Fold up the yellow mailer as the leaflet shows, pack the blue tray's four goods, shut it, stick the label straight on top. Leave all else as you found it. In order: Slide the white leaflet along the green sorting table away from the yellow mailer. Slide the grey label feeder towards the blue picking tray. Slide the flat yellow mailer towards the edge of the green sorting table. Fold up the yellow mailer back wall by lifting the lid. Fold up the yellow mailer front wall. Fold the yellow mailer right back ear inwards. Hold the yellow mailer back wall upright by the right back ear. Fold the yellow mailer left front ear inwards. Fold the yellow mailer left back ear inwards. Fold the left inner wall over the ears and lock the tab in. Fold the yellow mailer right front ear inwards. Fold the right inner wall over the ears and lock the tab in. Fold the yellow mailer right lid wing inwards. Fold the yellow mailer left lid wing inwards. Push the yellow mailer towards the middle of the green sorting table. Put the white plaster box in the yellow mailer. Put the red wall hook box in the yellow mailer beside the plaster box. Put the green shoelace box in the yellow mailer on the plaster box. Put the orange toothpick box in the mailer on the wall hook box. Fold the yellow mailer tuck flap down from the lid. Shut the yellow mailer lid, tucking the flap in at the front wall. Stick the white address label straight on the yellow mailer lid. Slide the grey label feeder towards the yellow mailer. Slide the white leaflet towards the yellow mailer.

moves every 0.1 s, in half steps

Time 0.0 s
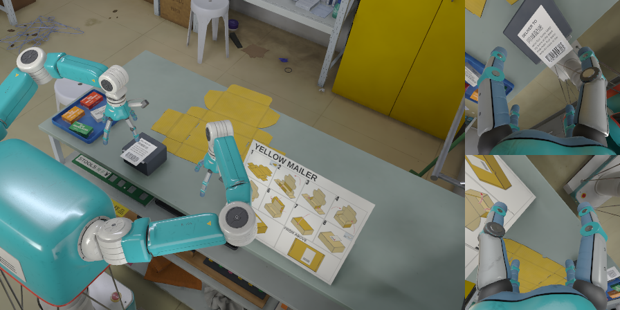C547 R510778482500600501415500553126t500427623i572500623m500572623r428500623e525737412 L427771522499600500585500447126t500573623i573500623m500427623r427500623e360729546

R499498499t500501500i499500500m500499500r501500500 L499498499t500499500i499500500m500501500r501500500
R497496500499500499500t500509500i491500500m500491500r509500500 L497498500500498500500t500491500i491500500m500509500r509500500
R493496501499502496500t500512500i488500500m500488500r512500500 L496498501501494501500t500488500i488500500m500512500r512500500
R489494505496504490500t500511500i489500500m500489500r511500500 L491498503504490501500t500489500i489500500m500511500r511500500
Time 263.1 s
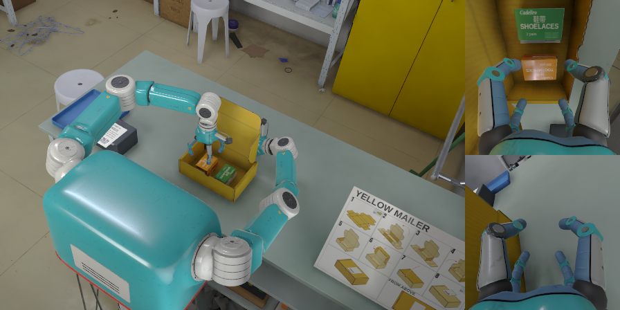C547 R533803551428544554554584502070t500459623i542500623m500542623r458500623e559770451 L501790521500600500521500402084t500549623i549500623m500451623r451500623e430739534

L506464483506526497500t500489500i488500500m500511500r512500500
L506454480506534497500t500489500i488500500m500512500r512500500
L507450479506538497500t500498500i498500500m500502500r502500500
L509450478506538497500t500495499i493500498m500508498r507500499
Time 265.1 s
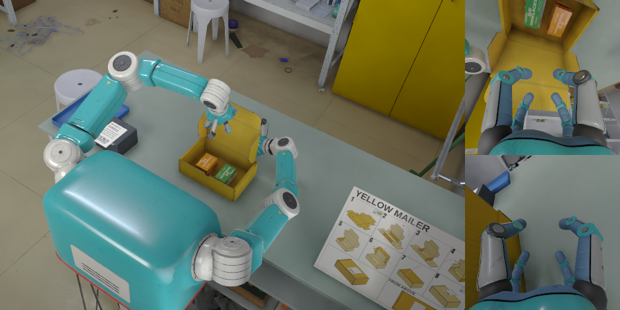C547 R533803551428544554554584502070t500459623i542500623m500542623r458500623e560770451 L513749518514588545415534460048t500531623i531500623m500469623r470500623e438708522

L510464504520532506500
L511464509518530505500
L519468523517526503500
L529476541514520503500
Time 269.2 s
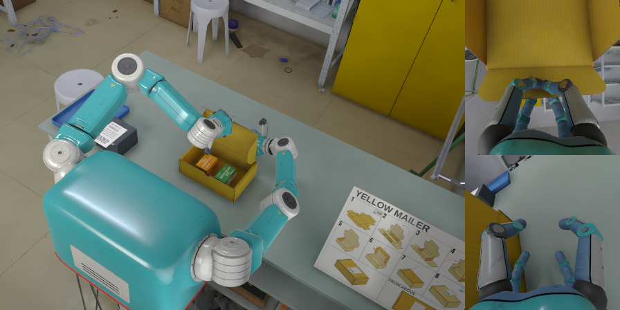C547 R533802551428544554554584502070t500459623i542500623m500542623r458500623e559770451 L517754523537545581420560504002t500505621i508500622m500490622r489500622e441709521

L499534496531498481500m500522485r522499486e531518489
L501534501531498481500e536506479
L504532507531500481500e539502474
L507530513530500482500i481500486m500520487r520499487e541506471
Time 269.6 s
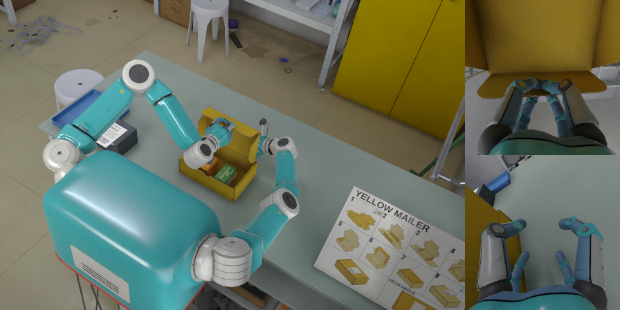C547 R533802551428544554554584502070t500459623i542500623m500542623r458500623e559770451 L518759524542523588429568516001t500506621i507500621m500491621r490500621e447711518

L510528516529500481500r519499488e544510468
L510524516521500485500e536516476
L508518511516500490500e526514483
Le517506486
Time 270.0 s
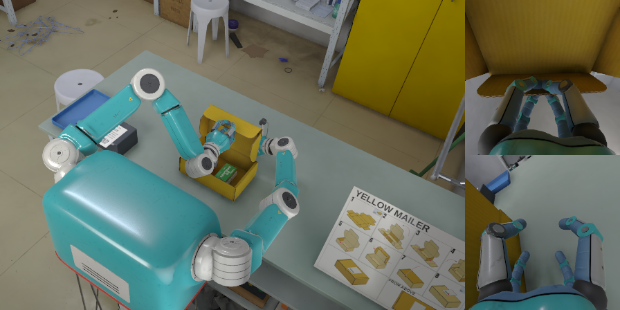C547 R533802551428544554554584502070t500459623i542500623m500542623r458500623e559770451 L520763527543501590437572529001t500506621i507500621m500491621r490500621e454712512

L501506501
hold
Li480500485m500519488r519499488
Lt500489493i480500486m500518489r518499489
L501506499497500503500i481500487m500517490r517499490
L501508496493498504500t500492495i486500491m500513493r512499493e504496493
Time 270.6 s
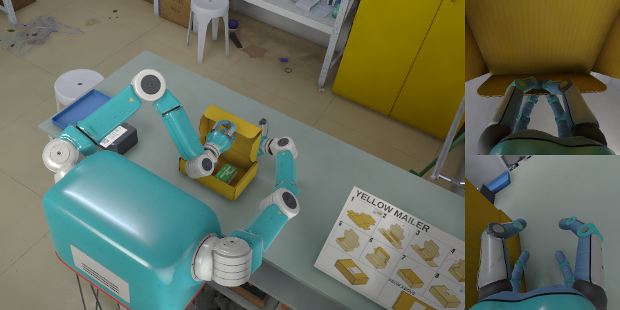C547 R533802551428544554554584502070t500459623i542500623m500542623r458500623e559770451 L520763527543501590437572529002t500506621i507500621m500491621r490500622e455712512

L501508496490498504500t500497498i495500497m500505498r504500498e507490487
L504508496490498504500t500500499i500500499m500499500r499500500e507490487
L504508496491498506500t500501500i502500500m500498500r498500500e507492487
L504508496493498504500t500499499i499500499m500500499r500500499e507492487
